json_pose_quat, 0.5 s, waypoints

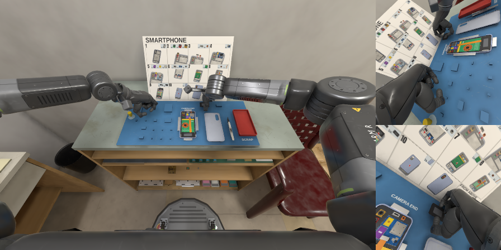R 586 -88 15, 2 0 -100, 100 -3 2, 16, tips 17 25 106, 17 68 108, 7 44 67, -10 41 60, -21 41 54. L 495 179 53, 0 0 -100, -71 71 0, 6, tips 18 -32 106, 18 -63 108, 6 -43 74, -10 -40 66, -22 -39 60. Base. Head 0 50. Camera 89 1 495, 61 0 -79, 0 -100 0
{"right": {"position": [0.586, -0.088, 0.015], "rotation": [0.006, 0.719, 0.695, 0.007], "gripper": 0.016, "thumb": [0.017, 0.025, 0.106], "index": [0.017, 0.068, 0.108], "middle": [0.007, 0.044, 0.067], "ring": [-0.010, 0.041, 0.060], "little": [-0.021, 0.041, 0.054]}, "left": {"position": [0.495, 0.179, 0.053], "rotation": [0.001, -0.382, 0.924, -0.002], "gripper": 0.006, "thumb": [0.018, -0.032, 0.106], "index": [0.018, -0.063, 0.108], "middle": [0.006, -0.043, 0.074], "ring": [-0.010, -0.040, 0.066], "little": [-0.022, -0.039, 0.060]}, "base": [0.000, 0.000, 0.000], "head": [-0.002, 0.874]}

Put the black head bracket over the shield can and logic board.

{"right": {"position": [0.544, -0.045, 0.036], "gripper": 0.013, "thumb": [0.017, 0.027, 0.105], "index": [0.017, 0.065, 0.106], "middle": [0.007, 0.044, 0.066], "ring": [-0.010, 0.041, 0.059], "little": [-0.021, 0.041, 0.053]}, "left": {"index": [0.018, -0.062, 0.108], "ring": [-0.010, -0.040, 0.065], "little": [-0.021, -0.039, 0.060]}, "head": [-0.004, 0.872]}
